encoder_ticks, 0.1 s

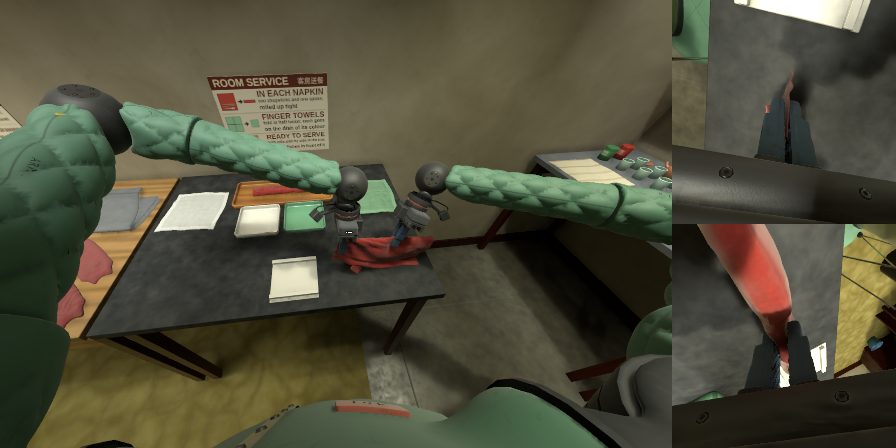R joints 71 67 -84 125 106 -73 -33, 546 -239 905, -29 43 -86, -95 1 32, 9. L joints 97 18 -110 116 99 -76 3, 541 -80 898, -18 10 -98, 98 -1 -19, 2. Torso joints 670. Base. Head -7 46. Camera 142 -15 1430, 69 -8 -72, -12 -99 0
2850,2812,1097,3469,3256,1217,1671,9,3148,2252,799,3368,3176,1185,2084,2,670,0,0,2048,1969,2569

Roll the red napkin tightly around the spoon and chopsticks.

2852,2787,1080,3435,3258,1196,1667,5,3120,2260,796,3339,3179,1200,2049,3,672,0,0,2048,1968,2569
